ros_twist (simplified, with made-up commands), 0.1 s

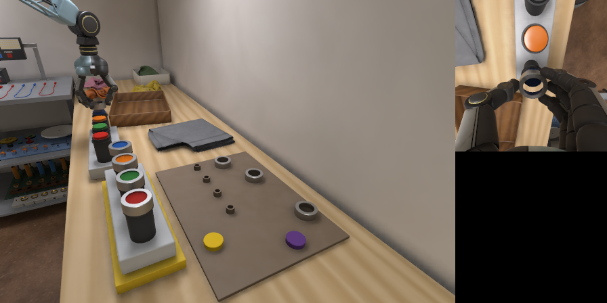R 810 65 976, -1 3 -100, -52 85 3, 52, tips 0 -34 175, 30 25 176, 0 41 178, -30 27 177. Camera -123 -554 1279, 88 9 -46, 11 -99 2

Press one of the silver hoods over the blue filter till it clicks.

twist: {linear: {x: 0.001, y: 0.002, z: -0.021}, angular: {x: 0.04, y: 0.03, z: 0.00}}
gripper: {position: 0.037}
thumb: {thumb_x: 0.000, thumb_y: 0.000, thumb_z: 0.000}
index: {index_x: 0.000, index_y: 0.000, index_z: 0.000}
middle: {middle_x: 0.000, middle_y: 0.000, middle_z: 0.000}
ring: {ring_x: 0.000, ring_y: 0.000, ring_z: 0.000}
